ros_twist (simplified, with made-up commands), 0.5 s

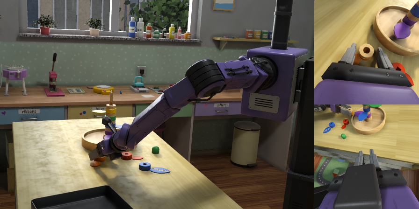R 490 11 141, 29 76 -58, 93 -36 0, 20. L 550 459 24, 77 -29 -57, -35 -94 0, 60. Camera -254 1569 543, 45 -86 -23, -88 -47 6

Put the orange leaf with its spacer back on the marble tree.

right_twist: {linear: {x: 0.000, y: 0.000, z: 0.000}, angular: {x: 0.00, y: 0.00, z: 0.00}}
right_gripper: {position: 0.020}
left_twist: {linear: {x: 0.000, y: 0.000, z: -0.002}, angular: {x: 0.00, y: 0.00, z: 0.00}}
left_gripper: {position: 0.055}
